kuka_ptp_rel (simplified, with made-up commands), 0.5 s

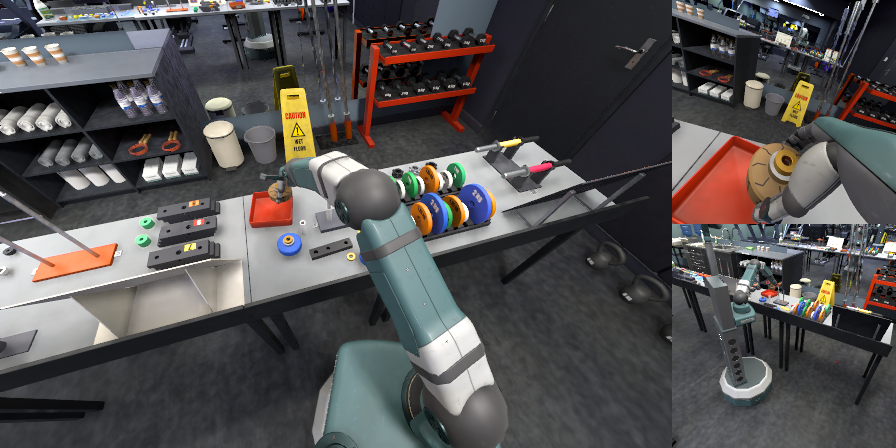R joints -41 52 73 12 36, 603 514 904, -9 38 -92, 97 23 0, 80, tips 15 0 124, 21 95 126, 4 96 126. Torso joints 599. Base. Head 11 53. Camera 13 188 1543, 60 12 -79, 19 -98 0

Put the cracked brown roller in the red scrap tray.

PTP_REL {A1 -2.59, A2 11.25, A3 -11.27, A4 0.07, A5 0.14}
GRIP(65.3)
